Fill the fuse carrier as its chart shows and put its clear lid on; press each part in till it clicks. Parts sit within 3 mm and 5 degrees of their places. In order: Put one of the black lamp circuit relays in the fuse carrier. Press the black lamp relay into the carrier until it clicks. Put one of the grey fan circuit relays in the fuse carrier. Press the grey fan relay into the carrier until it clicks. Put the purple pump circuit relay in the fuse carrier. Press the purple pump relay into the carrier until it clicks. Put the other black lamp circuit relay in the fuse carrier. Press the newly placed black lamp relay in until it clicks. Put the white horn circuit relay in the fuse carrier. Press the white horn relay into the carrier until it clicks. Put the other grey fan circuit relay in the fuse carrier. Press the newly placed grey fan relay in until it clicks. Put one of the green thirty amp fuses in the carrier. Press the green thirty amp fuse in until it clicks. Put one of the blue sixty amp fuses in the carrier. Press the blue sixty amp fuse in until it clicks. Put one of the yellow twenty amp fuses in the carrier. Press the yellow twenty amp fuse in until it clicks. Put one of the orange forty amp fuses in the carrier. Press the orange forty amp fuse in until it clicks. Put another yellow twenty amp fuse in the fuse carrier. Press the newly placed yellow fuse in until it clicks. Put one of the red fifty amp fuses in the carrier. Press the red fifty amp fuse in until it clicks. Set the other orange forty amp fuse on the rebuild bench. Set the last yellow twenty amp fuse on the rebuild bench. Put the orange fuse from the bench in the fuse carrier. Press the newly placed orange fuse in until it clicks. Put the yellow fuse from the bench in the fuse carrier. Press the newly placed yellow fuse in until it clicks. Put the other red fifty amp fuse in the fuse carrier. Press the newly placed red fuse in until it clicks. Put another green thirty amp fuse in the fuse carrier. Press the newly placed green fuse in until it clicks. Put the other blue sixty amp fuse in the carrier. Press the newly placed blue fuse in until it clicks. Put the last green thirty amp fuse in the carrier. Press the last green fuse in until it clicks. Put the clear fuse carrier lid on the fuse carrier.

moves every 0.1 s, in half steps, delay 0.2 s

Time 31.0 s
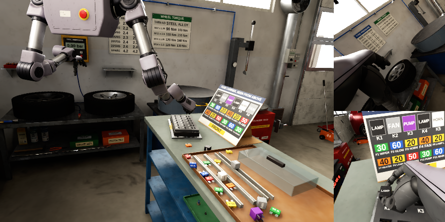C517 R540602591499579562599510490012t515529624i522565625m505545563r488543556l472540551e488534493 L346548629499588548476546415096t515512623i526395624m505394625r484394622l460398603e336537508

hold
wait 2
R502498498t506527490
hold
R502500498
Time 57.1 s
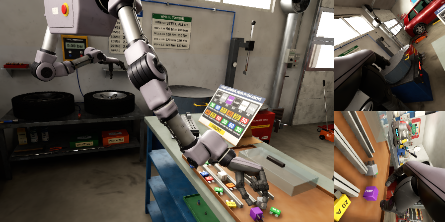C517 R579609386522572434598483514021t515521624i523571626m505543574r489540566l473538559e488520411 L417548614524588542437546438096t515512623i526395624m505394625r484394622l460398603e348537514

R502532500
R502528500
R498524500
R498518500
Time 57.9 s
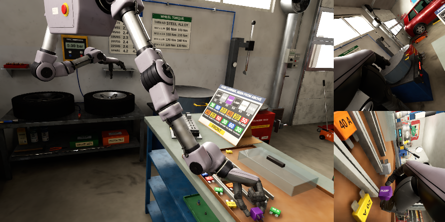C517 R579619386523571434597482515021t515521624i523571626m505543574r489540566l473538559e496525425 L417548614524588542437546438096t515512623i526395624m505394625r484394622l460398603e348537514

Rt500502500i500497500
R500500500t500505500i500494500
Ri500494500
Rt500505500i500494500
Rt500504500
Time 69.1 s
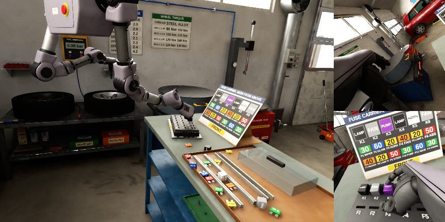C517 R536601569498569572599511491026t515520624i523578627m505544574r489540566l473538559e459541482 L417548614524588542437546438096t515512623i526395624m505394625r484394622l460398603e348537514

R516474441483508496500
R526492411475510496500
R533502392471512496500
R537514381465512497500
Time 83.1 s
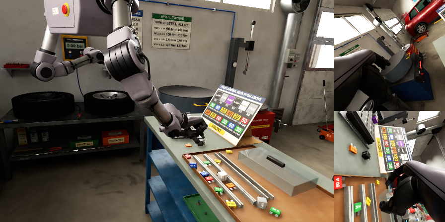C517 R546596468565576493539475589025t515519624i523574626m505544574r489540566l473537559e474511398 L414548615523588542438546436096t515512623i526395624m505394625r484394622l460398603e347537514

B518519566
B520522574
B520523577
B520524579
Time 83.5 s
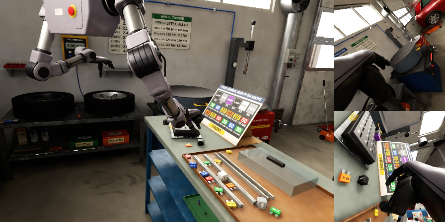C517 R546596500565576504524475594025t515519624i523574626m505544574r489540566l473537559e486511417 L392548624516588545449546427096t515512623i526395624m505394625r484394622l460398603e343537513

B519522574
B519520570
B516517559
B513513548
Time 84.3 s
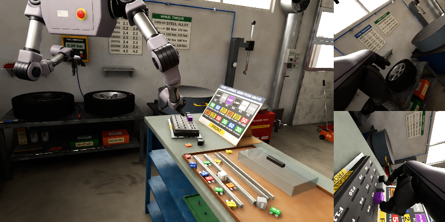C517 R529596565560576526491475596025t515519624i523574626m505544574r489540566l473537559e501511469 L342548629499588548477547415096t515512623i526395624m505394625r484394622l460398603e333537508

hold
hold
hold
hold
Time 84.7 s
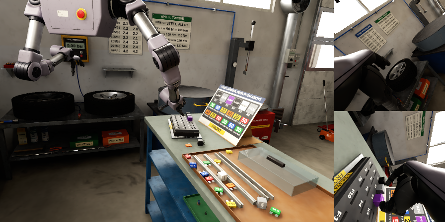C517 R529596565560576526491475596025t515519624i523574626m505544574r489540566l473537559e501511471 L342548629499588548477546414096t515512623i526395624m505394625r484394622l460398603e333537508

R510502474499502496500t500502500i500498500
R521504446501506492500t500503500i500497500
R531504419500506488500t500508499i499492499m500500498r500500498l500500499
R535504406500508486500t500501500i500499500m500500501r500500501l500501500
R540504397500508484500i500502500m500500501r500500501l500500501
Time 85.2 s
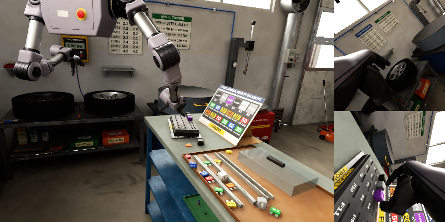C517 R530597561562575525492475596023t515520624i523572626m505544574r489540566l473537559e502509469 L342548629499588548477546414096t515512623i526395624m505394625r484394622l460398603e333537508

R542508389502508484500r500500501l500500501
R542514387500508484500
R542524389498508486500
R538538401494508489500
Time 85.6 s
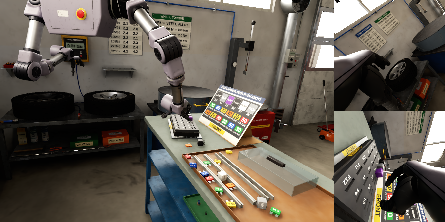C517 R538597540570568522494475597021t515522624i523571626m505544574r489540566l473538560e503502464 L342548629499588548477546414096t515512623i526395624m505394625r484394622l460398603e333537508

R532548416493510493500
R527550433491510495500
R521544446492508497500
R513528468
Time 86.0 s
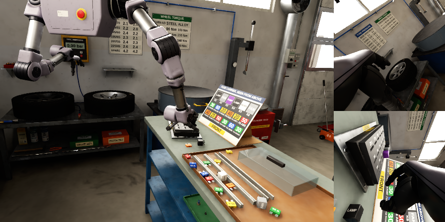C517 R547604519577562516497478597022t515521624i523572626m505544574r489540566l473538560e500503462 L342548629499588548477546414096t515512623i526395624m505394625r484394622l460398603e333537508

hold
hold
hold
hold
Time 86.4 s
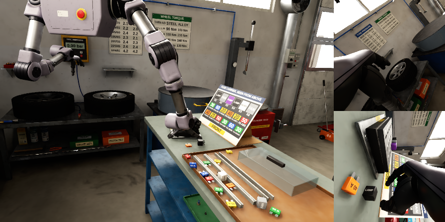C517 R550610512578562512500481598022t515521624i523572626m505544574r489540566l473538560e497508464 L342548629499588548477546414096t515512623i526395624m505394625r484394622l460398603e333537508

R500500500
R502500498
hold
hold
hold
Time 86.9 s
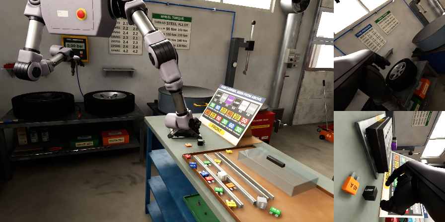C517 R550610511578562511500481598022t515521624i523572626m505544574r489540566l473538560e497507464 L342548629499588548477546414096t515512623i526395624m505394625r484394622l460398603e333537508

R500516500500494498500
R502530498500488498500
R500538498500490500500
R502532500
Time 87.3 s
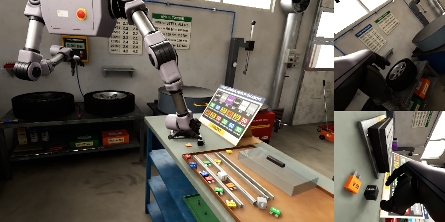C517 R550612511578561513498482598022t515521624i523572626m505544574r489540566l473538560e497508465 L342548629499588548477546414096t515512623i526395624m505394625r484394622l460398603e333537508

R500528500
R500524500
R500518500
R502510500
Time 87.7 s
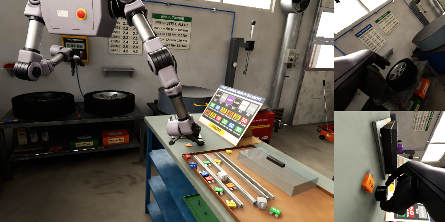C517 R550618511577561516495481598022t515521624i523572626m505544574r489540566l473538560e496515471 L342548629499588548477546414096t515512623i526395624m505394625r484394622l460398603e333537508

R500506500
hold
R500500500
hold
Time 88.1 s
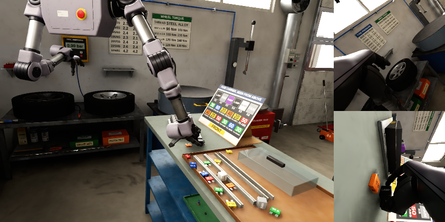C517 R550620511577561516495481598022t515521624i523572626m505544574r489540566l473538560e495517473 L342548629499588548477546414096t515512623i526395624m505394625r484394622l460398603e333537508

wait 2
Rt500504500i500497500
Rt500505500i500495500
Rt500505500
Rt500504500i500495500
Rt500504500i500495500
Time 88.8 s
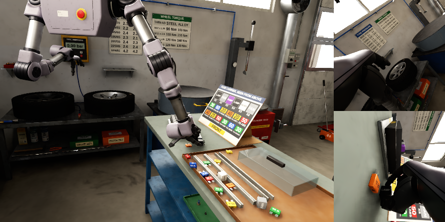C517 R550620511577561516495481598017t515525624i522569626m505544574r489540566l473538560e495517473 L342548629499588548477546414096t515512623i526395624m505394625r484394622l460398603e333537508

Rt500501500i500499500
Rt501511497i499490497m500500498r500500498l500500498
Rt502521493i498480492m500500497r500500497
Rt503528490i498473489m500500497r500500497l500500497
Rt503526490i498474489m500500497r500500497
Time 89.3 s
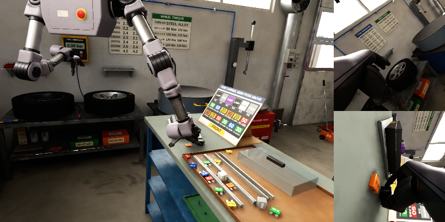C517 R550620511577561516495481598013t515527624i522566626m505544574r489540566l473538559e495517473 L342548629499588548477546414096t515512623i526395624m505394625r484394622l460398603e333537508

R500498500t505527490i498473489m500500497r500500497l500500498
R500492500m500500497r500500497l500500498
R500484500m500500497r500500497l500500498
R500476500
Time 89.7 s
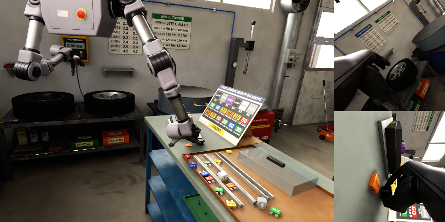C517 R550620511577561516495481598010t512529624i522565625m505544570r489540562l473538556e495517473 L342548629499588548477546414096t515512623i526395624m505394625r484394622l460398603e333537508

R500466500t508527490m500500497r500501497l500501498
R500454500
R500460500m500500497l500501498
R500478500r500501499l500501498
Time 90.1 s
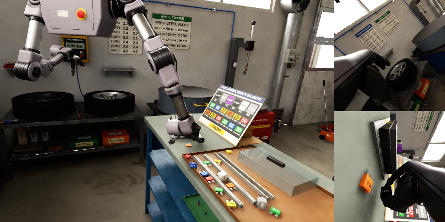C517 R550616511577561516495482598010t512529624i522564625m505544567r489540558l473538554e497513469 L342548629499588548477546414096t515512623i526395624m505394625r484394622l460398603e333537508

hold
Rm500501498r500501499
hold
R501494508507506505500
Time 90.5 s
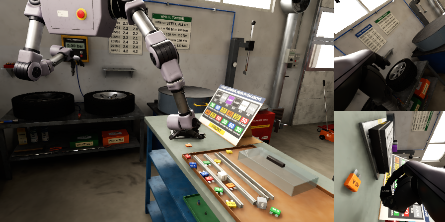C517 R550610511577562516495482598011t513529624i522565625m505544564r488542557l472539552e499507465 L342548629499588548477546414096t515512623i526395624m505394625r484394622l460398603e333537508

R501484518516516514500
R499472533526524523500
R498464541533532530500t508527490i498473488r500501500l500501499
R499462549538538537500
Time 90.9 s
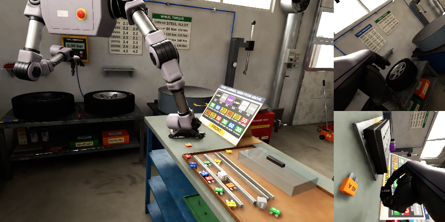C517 R550609513575564515501477597011t513529624i522565625m505545562r488542556l472539552e499507465 L342548629499588548477546414096t515512623i526395624m505394625r484394622l460398603e333537508

R499464551540540541500
R498466553543542542500
R496470553541542543500
R496476557541542545500
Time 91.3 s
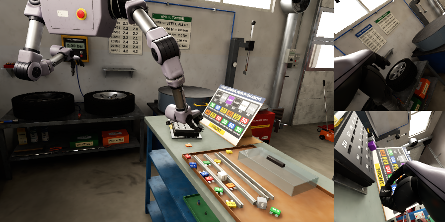C517 R549602522561578515533458584012t515529624i522565625m505545562r488543556l472540551e500503462 L342548629499588548477546414096t515512623i526395624m505394625r484394622l460398603e333537508

R496482557539542545500
R496488557537542545500
R494492557537542549500
R494496559537540549500
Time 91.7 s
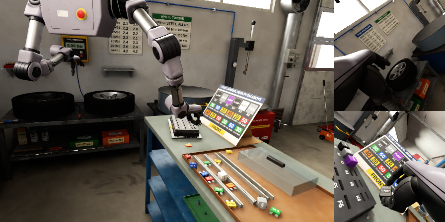C517 R548598534540589524569454556012t515529624i522565625m505545562r488543556l472540551e501502463 L342548629499588548477546414096t515512623i526395624m505394625r484394622l460398603e333537508

R494498557537540549500
R494498557537540549500
R494498555537538547500
R493498550533534544500
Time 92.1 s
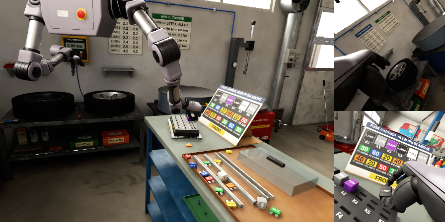C517 R546597546517590539594473522012t515529624i522565625m505545562r488543556l472540551e501506465 L342548629499588548477546414096t515512623i526395624m505394625r484394622l460398603e333537508

R492500544528530540500
R494508531520522529500
R498522516510512515500
R500530502503504504500
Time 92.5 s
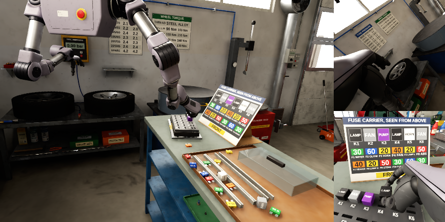C517 R544596557501582558600503494012t515529624i522565625m505545562r488543556l472540551e501509469 L342548629499588548477546414096t515512623i526395624m505394625r484394622l460398603e333537508

R500528500
R500520498
R500510500
hold
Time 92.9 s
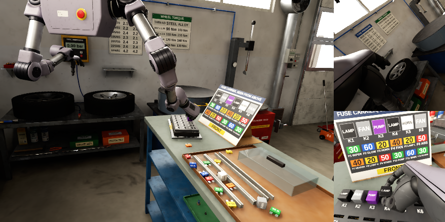C517 R543601560499579562599510489012t515529624i522565625m505545562r488543556l472540551e497514471 L342548629499588548477546414096t515512623i526395624m505394625r484394622l460398603e333537508

hold
R500506500t507530488i498471487
R500512498500498500500t507532486i498469485
R500514498
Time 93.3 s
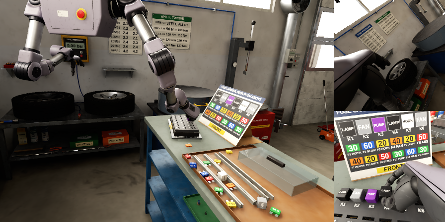C517 R543602560499579562599509489012t515529624i522565625m505545562r488543556l472540551e496516472 L342548629499588548477546414096t515512623i526395624m505394625r484394622l460398603e333537508

R502512500
R500512500
R496514499
R495516497
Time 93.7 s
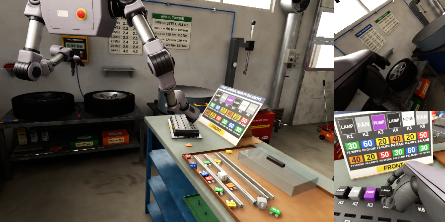C517 R543605560499579562599509490011t515529624i522565625m505545562r488543556l472540551e496517473 L342548629499588548477546414096t515512623i526395624m505394625r484394622l460398603e333537508

R495516497
R496510499
R496504499
hold
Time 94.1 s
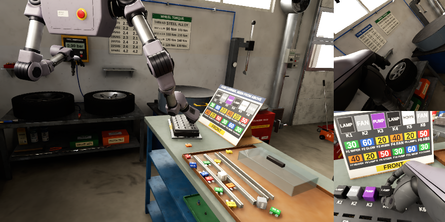C517 R544606560499578562599509490011t516529624i522565625m505545562r488543556l472540551e495518474 L342548629499588548477546414096t515512623i526395624m505394625r484394622l460398603e333537508

R498504500
hold
hold
Rt503517495i499483494
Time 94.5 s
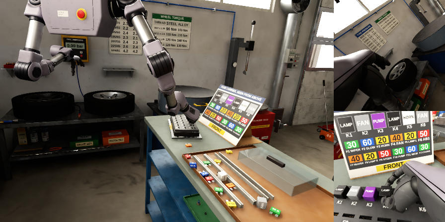C517 R544606560499579562599509490011t516529624i522565625m505545562r488543556l472540551e495518474 L342548629499588548477546414096t515512623i526395624m505394625r484394622l460398603e333537508

Rt501500500i500499500
Rt500499500i500501500
hold
Rt500500499i500500499
Rt500499500i500500499
Rt500495500i500504500m500500501
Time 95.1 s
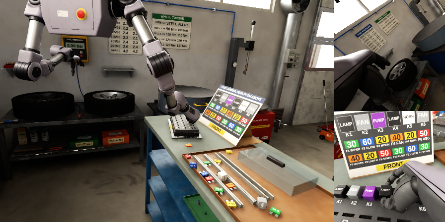C517 R543607560499579562599509490014t516527624i522567626m505545562r488543556l472540551e495518474 L342548629499588548477546414096t515512623i526395624m505394625r484394622l460398603e333537508

Rt499493500i500505500m500499505r500498504l500499504
R498492500t499496501m500498507r500497506l501497505
R500476500i500501500m500499509r500497507l501498506
R500466500r500499506l500499505
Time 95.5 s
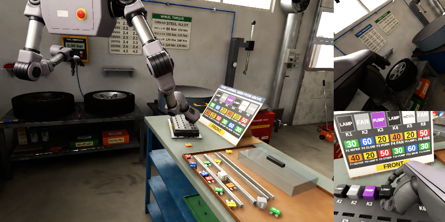C517 R543607560499579562599509490021t516522624i523571625m505544565r488542558l472539553e495518474 L342548629499588548477546414096t515512623i526395624m505394625r484394622l460398603e333537508

R502466498m500501504r500500504
R492476499m500500502l500500502
R476488499r500500501l500500501
R466498501m500500501
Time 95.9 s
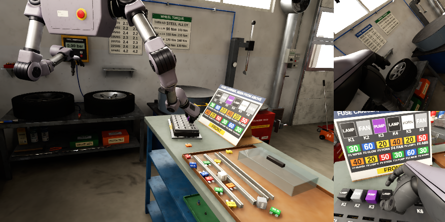C517 R543601559499579562599509490022t515521625i523572625m505544573r489540565l473538559e497514471 L342548629499588548477546414096t515512623i526395624m505394625r484394622l460398603e333537508

R470504500
R484508500
R494510499
R496514499
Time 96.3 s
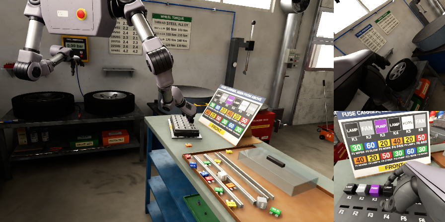C517 R537600559499579562599509490021t515521625i523572625m505544574r489540566l473538559e495514469 L342548629499588548477546414096t515512623i526395624m505394625r484394622l460398603e333537508

R496514499
R498514500
R498518498i500500501
R495520495
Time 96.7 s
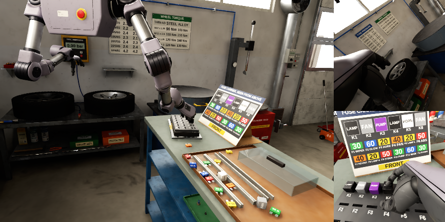C517 R537602559499579562599509490021t515521625i523570625m505544574r489540566l473538559e493516470 L342548629499588548477546414096t515512623i526395624m505394625r484394622l460398603e333537508

R495522491i500503502
R495522491i500504501
R494520499
R492518501
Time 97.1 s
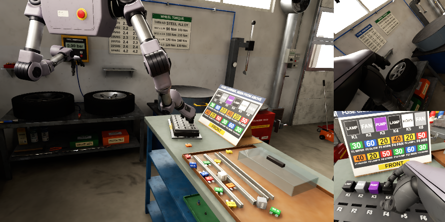C517 R537603559500578562599508491020t515521625i522569625m505544574r489540566l473538559e492517470 L343548629499588548477546414096t515512623i526395624m505394625r484394622l460398603e333537508

Ri500504502
R493518497i500505502
hold
hold
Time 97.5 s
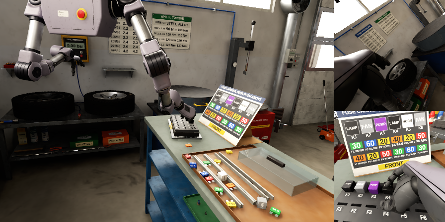C517 R537603559501578562599507490020t515521625i523570625m505544574r489540566l473538559e491518470 L343548629499588548477546414096t515512623i526395624m505394625r484394622l460398603e333537508

R494518499
Ri501506502
R496506501
R500486502
R505466503
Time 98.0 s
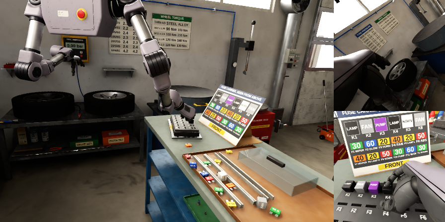C517 R537603559500578562599507490021t515521625i523570626m505544574r489540566l473538559e491518470 L342548629499588548477546414096t515512623i526395624m505394625r484394622l460398603e333537508

R507446503i500500499
R502454500i500497499
R500476500i500496499
hold
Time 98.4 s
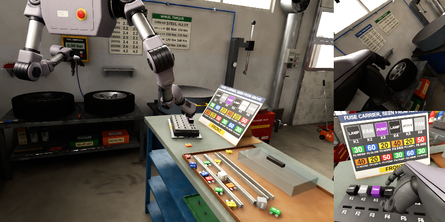C517 R537596559499579562599509490023t515521625i523574626m505544574r489540566l473538559e496513468 L342548629499588548477546414096t515512623i526395624m505394625r484394622l460398603e333537508

hold
hold
B498498498
B493493492
B485486483
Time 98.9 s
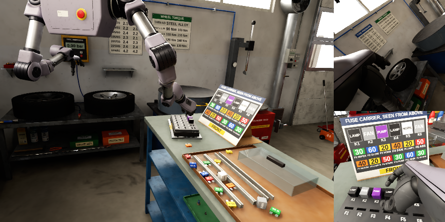C517 R537594559499579562599509490021t515521625i523571626m505544574r489540566l473538559e498510467 L342548629499588548477546414096t515512623i526395624m505394625r484394622l460398603e333537508

R501500496 B477479474
B469471465
B462465458
B456460451
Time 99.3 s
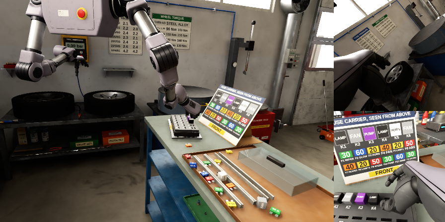C517 R544594545502579562598509485021t515521625i523571626m505544574r489540566l473538559e500510457 L353548625502588548473546416096t515512623i526395624m505394625r484394622l460398603e337537505

B451457447
B448455443
B446454441
B446453441
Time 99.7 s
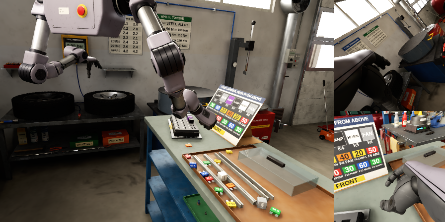C517 R560594503511579561595509471021t515521625i523571626m505544574r489540566l473538559e503510424 L382548609508588547461546420096t515512623i526395624m505394625r484394622l460398603e348537493

B446453441
B449455443
B453458448
B458463454
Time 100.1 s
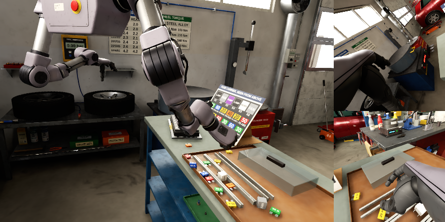C517 R570594450521579558589509456021t515522625i523571626m505544574r489540566l473538559e501510383 L413548585516588545448546428096t515512623i526395624m505394625r484394622l460398603e360537477

B464468460
B471474467
B479480476
B487488485
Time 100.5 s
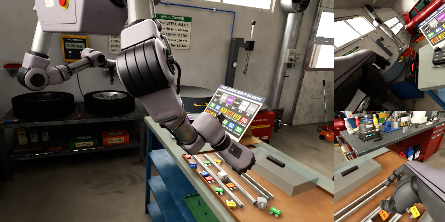C517 R572594410528579555583510445021t515522625i523571626m505544574r489540566l473538559e494510350 L433548564521588543439546435096t515512623i526395624m505394625r484394622l460398603e367537462

hold
hold
hold
hold
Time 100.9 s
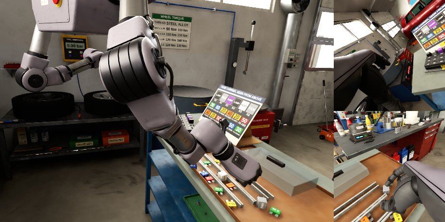C517 R571594398530579554581509442021t515522625i523571626m505544574r489540566l473538559e490510339 L438548557523588542437546438096t515512623i526395624m505394625r484394622l460398603e369537457

hold
hold
R500500502500498500500t500501500
R499506510497490505500t500500499
R501512522495482509500
